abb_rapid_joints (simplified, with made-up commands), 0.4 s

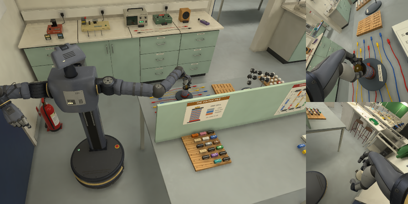R joints 120 76 -79 129 -64 77 -150, 357 -203 359, -12 17 -98, 82 57 0, 40, tips 15 9 116, 15 85 117, 7 43 74, -10 40 66, -22 39 59. L joints 80 75 101 69 -71 -55 -30, -139 844 127, 0 -1 -100, 50 -87 1, 21, tips 16 -28 124, 24 -63 126, 6 -64 126, -10 -40 61, -21 -39 55. Torso joints 713. Base. Camera 1147 358 1238, -71 11 -70, 13 99 3
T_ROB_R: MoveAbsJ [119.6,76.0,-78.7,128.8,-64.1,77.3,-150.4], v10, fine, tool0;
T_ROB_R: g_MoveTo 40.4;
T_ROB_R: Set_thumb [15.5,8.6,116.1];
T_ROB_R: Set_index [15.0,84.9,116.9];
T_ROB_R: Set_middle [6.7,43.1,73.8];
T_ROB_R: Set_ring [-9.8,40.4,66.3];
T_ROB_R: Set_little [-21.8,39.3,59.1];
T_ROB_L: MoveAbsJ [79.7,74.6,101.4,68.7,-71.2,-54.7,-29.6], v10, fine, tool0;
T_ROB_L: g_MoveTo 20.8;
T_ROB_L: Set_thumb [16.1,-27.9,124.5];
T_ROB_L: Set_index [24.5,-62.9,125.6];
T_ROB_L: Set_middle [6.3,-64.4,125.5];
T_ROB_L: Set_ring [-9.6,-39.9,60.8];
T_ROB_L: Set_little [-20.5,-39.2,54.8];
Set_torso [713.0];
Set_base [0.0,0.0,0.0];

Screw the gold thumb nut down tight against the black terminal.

T_ROB_R: g_MoveTo 40.5;
T_ROB_R: Set_thumb [15.4,8.5,116.1];
T_ROB_R: Set_index [14.6,84.5,117.3];
T_ROB_R: Set_middle [6.7,43.8,73.3];
T_ROB_R: Set_ring [-9.9,40.5,66.3];
T_ROB_R: Set_little [-21.7,39.2,59.1];
T_ROB_L: MoveAbsJ [83.7,88.7,102.5,56.5,-57.1,-74.8,-78.3], v150, fine, tool0;
T_ROB_L: g_MoveTo 6.1;
T_ROB_L: Set_thumb [15.4,-45.0,119.4];
T_ROB_L: Set_index [22.9,-54.2,122.9];
T_ROB_L: Set_middle [6.0,-55.7,122.4];
T_ROB_L: Set_ring [-9.6,-40.4,57.4];
T_ROB_L: Set_little [-20.5,-39.2,53.0];
